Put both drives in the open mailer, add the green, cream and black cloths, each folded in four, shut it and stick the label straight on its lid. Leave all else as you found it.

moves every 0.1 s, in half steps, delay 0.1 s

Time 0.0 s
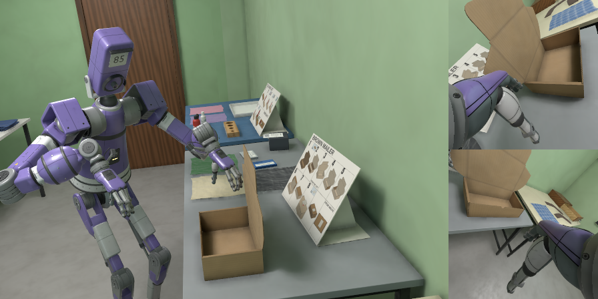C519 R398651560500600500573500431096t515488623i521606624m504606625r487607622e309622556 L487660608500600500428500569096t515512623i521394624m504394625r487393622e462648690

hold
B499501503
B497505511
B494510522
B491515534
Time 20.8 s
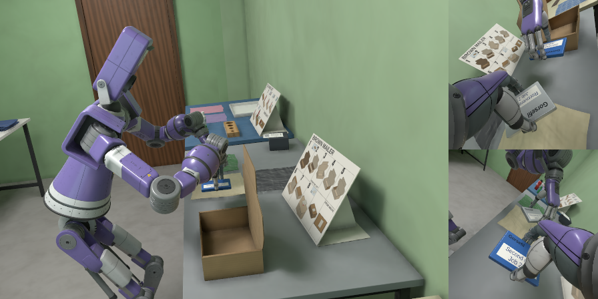C519 R478662614500600501492499600072t516505625i521592626m504592625r488592621e443632532 L475661665500600500424500565072t516496625i521409626m504409625r488409621e404641725

B500457500
Lt499468496 B500458499
Rt498532495 B500458499
B500457500
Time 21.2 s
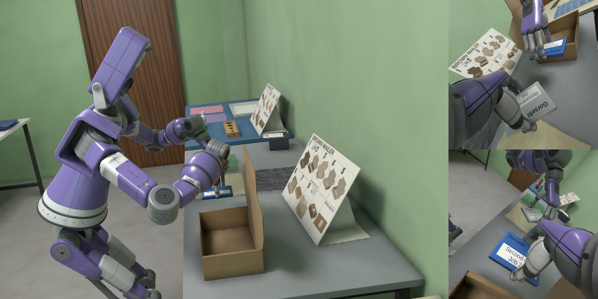C519 R480662595500600501492499600072t516505625i521592626m504592625r488592621e444632510 L476661645500600500424500565072t516496625i521409626m504409625r488409621e405641703

B500457500
B500458500
B500459499
B500460499
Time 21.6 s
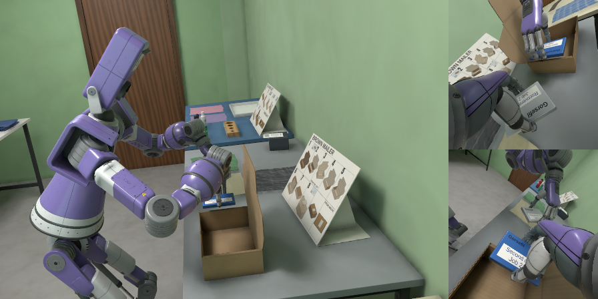C519 R481662577500600501492499600072t515505624i521592626m504592625r488592621e445632493 L477661628500600500424500565072t516496625i521409626m504409625r488409621e407641686

B500460499
B500462500
B500463500
B500465500
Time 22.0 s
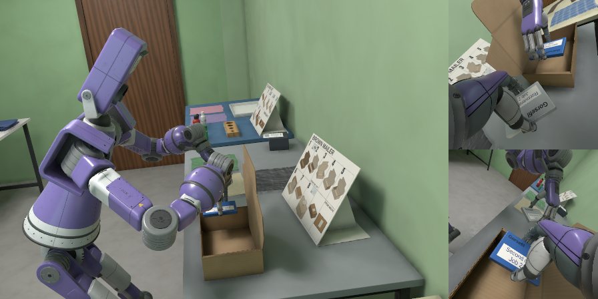C519 R482662561500600501492499600072t515505624i521592626m504592625r488592621e446632477 L479661612500600500424500565072t516496625i521409626m504409625r488409621e408641670

Lt498468496 B500466500
B500469500
B500471499
Rt501532496i500483500m500489499r500494501 B500473499
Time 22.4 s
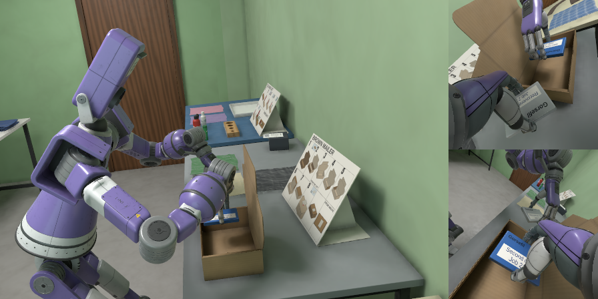C519 R483662549500600501492499600072t515505624i521592626m504592625r488592621e447632467 L479661600500600500424500565072t515496625i521409626m504409625r488409621e409641660

B500475500
B500477500
B500479500
B500482500
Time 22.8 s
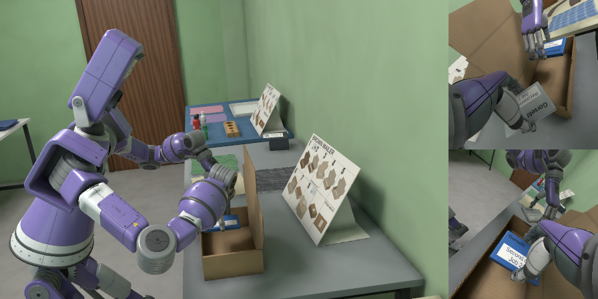C519 R484662537500600501492499600072t515505624i521592626m504592625r487592622e448632454 L480661588500600500424500565072t515496625i521409626m504409625r488409621e410641647

B500485500
B500487500
B500490500
B500492500
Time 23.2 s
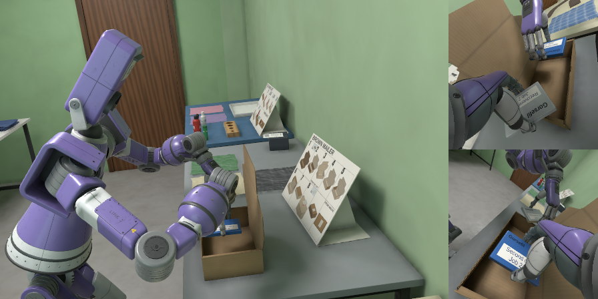C519 R484662532500600501492499600072t515505624i521592626m504592625r487592622e448632450 L481661583500600500424500565072t515496625i521409626m504409625r488409621e410641643

B500495500
hold
hold
hold
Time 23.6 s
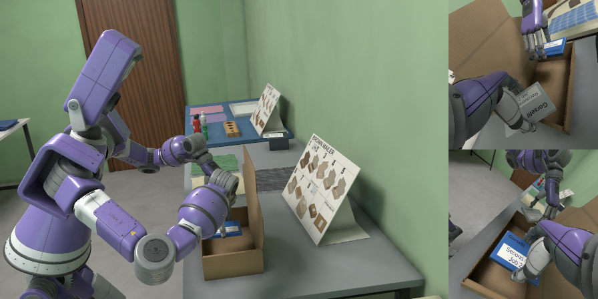C519 R484662529500600501492499600072t515505624i521592626m504592625r487592622e448632448 L481661580500600500424500565072t515496625i521409626m504409625r488409621e410641641

R502504505
R508508507
R512516512
R516520517
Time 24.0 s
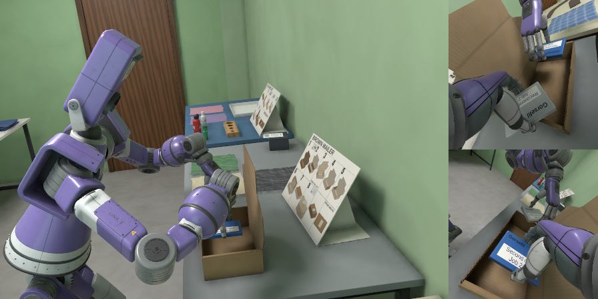C519 R485663531500600501492499600072t515505624i521592626m504592625r487592622e449633449 L481661580500600500424500565072t515496625i521409626m504409625r488409621e410641641

R515528519
R515530519
R511534515498500501500
R508536507
